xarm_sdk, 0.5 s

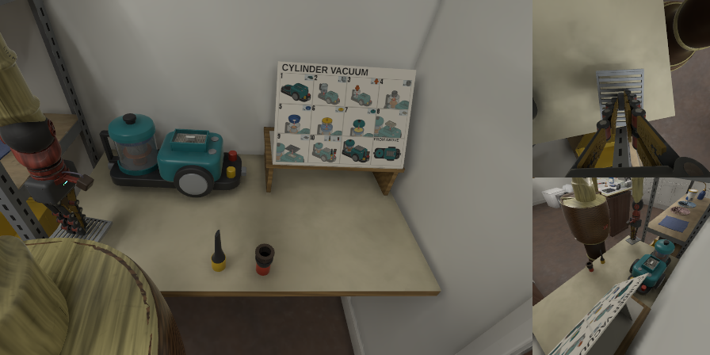R 441 105 85, 1 0 -100, -95 33 -1, 11. Camera -117 -231 703, 73 -18 -65, -18 -98 8
arm.set_servo_cartesian([441.3, 104.5, 85.0, -179.6, 0.0, -109.0])
arm.set_gripper_position(71)

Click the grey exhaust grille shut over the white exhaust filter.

arm.set_servo_cartesian([480.2, -3.7, 146.3, -179.8, 0.0, -106.1])
arm.set_gripper_position(1)
